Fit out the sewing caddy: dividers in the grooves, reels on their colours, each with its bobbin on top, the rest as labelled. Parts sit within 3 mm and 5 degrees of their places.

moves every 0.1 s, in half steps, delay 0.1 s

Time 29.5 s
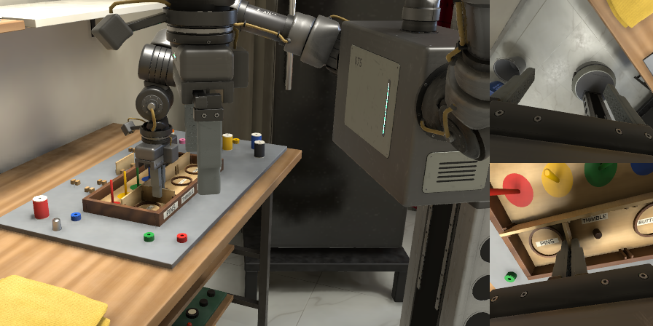C520 R452626528500600500534500594003e470524577 L488551381500600500480500598110e551482381

hold
hold
hold
hold
R501488502
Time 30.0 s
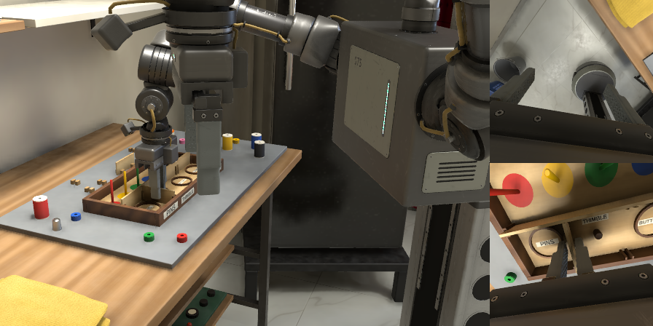C520 R452626528500600500534500594014e470524577 L488551381500600500480500598110e551482381

R501468502
R499452503500502500500
R497448505500506500500
R492456515500514500508e514470516
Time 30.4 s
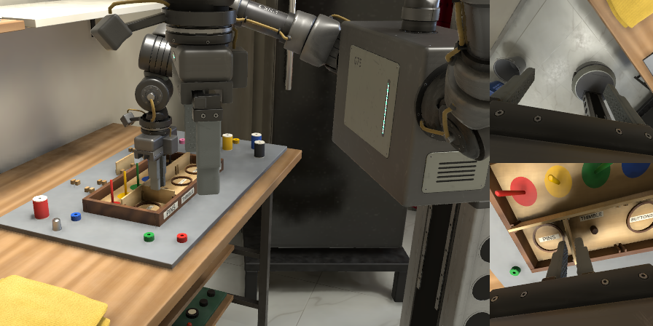C520 R452618529500600500536500593014e472519579 L488551381500600500480500598110e551482381

R484468529500524500500e512478523
R477480539500532500500e510488530
R475486544500536500500
R476488546500540500500
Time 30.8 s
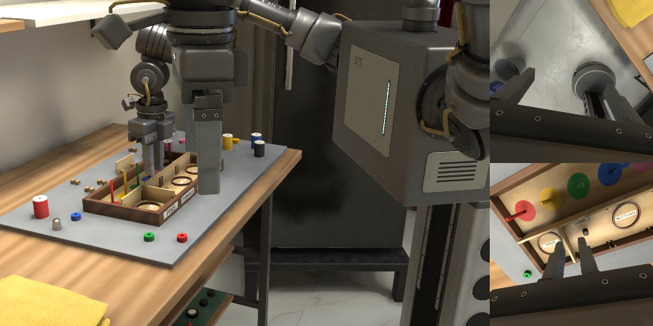C520 R448613536500600500554500584022e474516585 L488551381500600500480500598110e551482381

R476488546500540500500
R475492544500538500500
R475494544500538500500
R473496545500540500500
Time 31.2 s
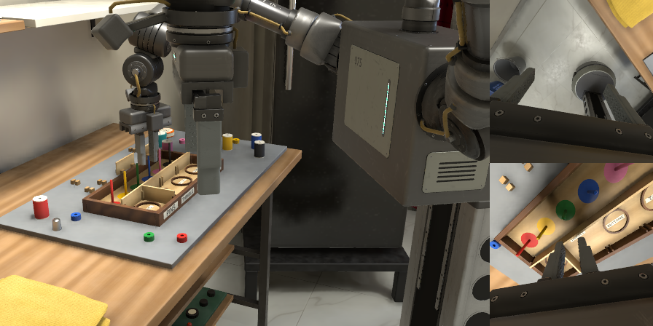C520 R443611545500600500575500566022e476517591 L488551381500600500480500598110e551482381

R474496547500540500500
R474496547500540500500
R476498546500540500500
R475500544500538500500e506504517
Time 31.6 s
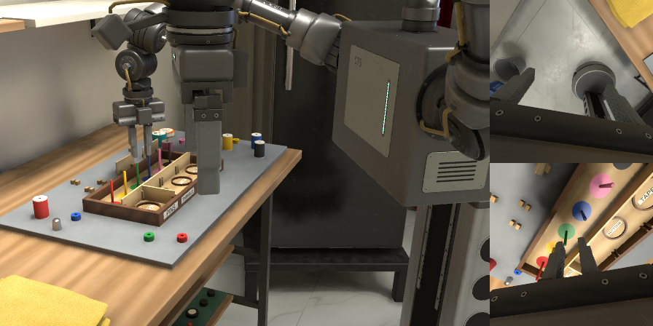C520 R438611553500600500589500546022e477518596 L488551381500600500480500598110e551482381

R475500544500538500500
R475500544500538500500
R475502544502540499500
R476504546502540499500
